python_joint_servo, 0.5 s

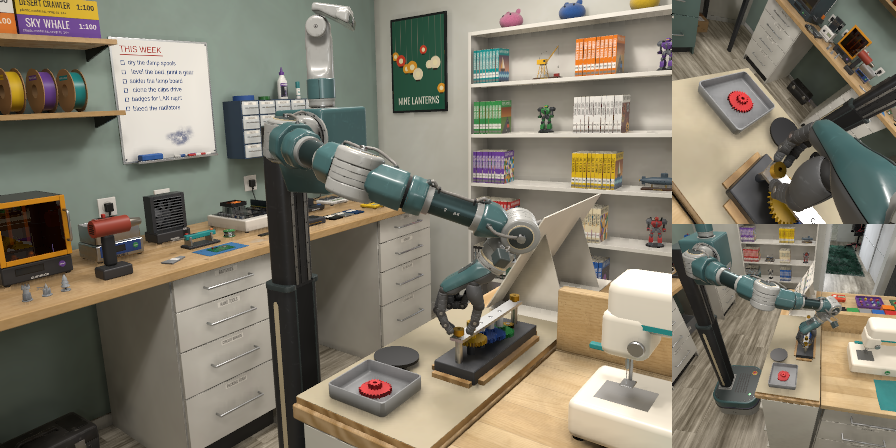R joints 81 28 -105 56 103 -106 -167, 543 -228 119, -1 0 -100, -97 -24 1, 21, tips 15 28 124, 24 64 125, 7 65 125, -10 40 66, -22 39 60. Torso joints 839. Base. Camera 990 -1192 550, -59 78 -20, 80 60 -5
arm.servo_j([1.411, 0.492, -1.828, 0.970, 1.796, -1.850, -2.906])
arm.gripper.move(0.021)
arm.move_thumb(0.015, 0.028, 0.124)
arm.move_index(0.024, 0.064, 0.125)
arm.move_middle(0.007, 0.065, 0.125)
arm.move_ring(-0.010, 0.040, 0.066)
arm.move_little(-0.022, 0.039, 0.060)
torso.move(0.839)
base.move(0.000, 0.000, 0.000)

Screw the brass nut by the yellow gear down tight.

arm.servo_j([1.402, 0.486, -1.825, 0.959, 1.786, -1.849, -2.912])
arm.gripper.move(0.000)
arm.move_thumb(0.016, 0.046, 0.119)
arm.move_index(0.022, 0.052, 0.123)
arm.move_middle(0.005, 0.054, 0.122)
arm.move_ring(-0.010, 0.040, 0.063)
arm.move_little(-0.021, 0.039, 0.057)
